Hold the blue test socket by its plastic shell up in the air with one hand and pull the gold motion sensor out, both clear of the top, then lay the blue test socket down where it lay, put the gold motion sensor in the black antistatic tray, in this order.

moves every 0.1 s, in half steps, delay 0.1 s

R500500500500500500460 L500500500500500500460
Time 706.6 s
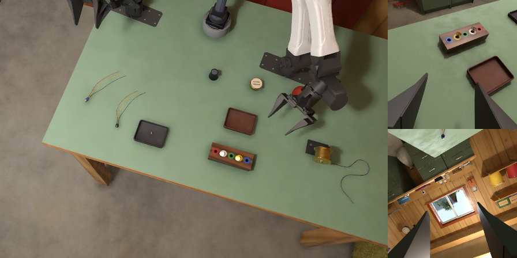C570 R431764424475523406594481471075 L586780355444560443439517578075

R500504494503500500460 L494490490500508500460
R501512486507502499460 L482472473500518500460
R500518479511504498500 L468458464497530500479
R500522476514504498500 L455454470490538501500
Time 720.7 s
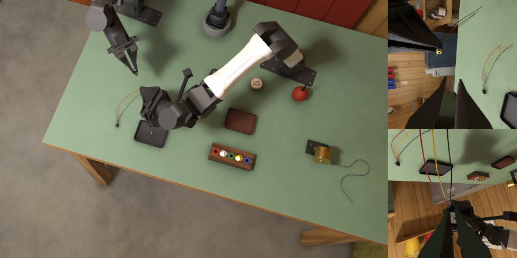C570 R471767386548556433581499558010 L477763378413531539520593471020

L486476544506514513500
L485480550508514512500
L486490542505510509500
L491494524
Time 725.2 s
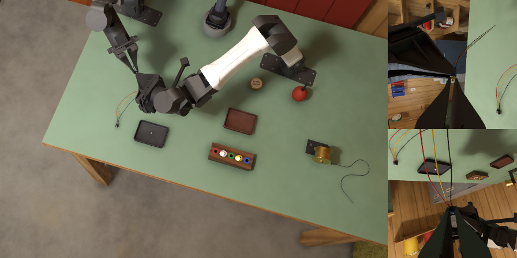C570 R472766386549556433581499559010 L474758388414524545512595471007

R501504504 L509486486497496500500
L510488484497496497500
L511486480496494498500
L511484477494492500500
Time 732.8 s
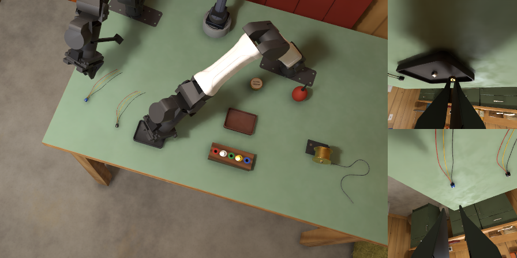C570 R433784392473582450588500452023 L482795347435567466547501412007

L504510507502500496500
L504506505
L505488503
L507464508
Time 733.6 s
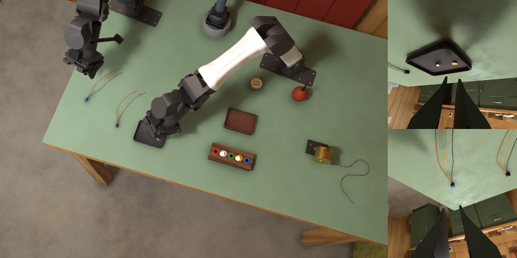C570 R433784392473582450588500452023 L487786350436570467547501412021

L527442519498500501500
hold
hold
hold
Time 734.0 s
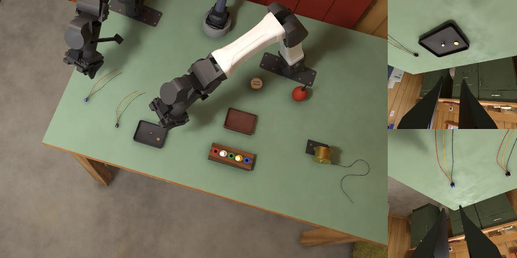C570 R433784392473582450588500452023 L491774352435568466547501412030

hold
hold
hold
hold
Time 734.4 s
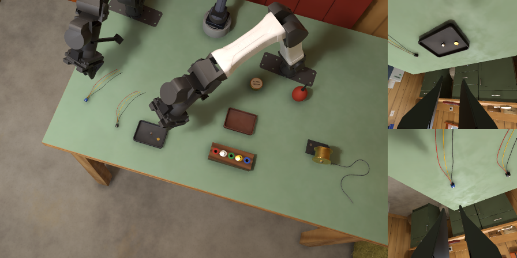C570 R433784392473582450588500452023 L491774352435568466547501412030

hold
hold
hold
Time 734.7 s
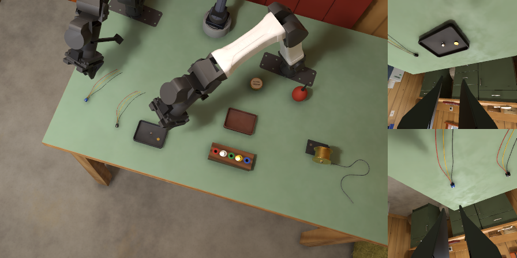C570 R433784392473582450588500452023 L491774352435568466547501412030

hold
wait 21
L504502502
done
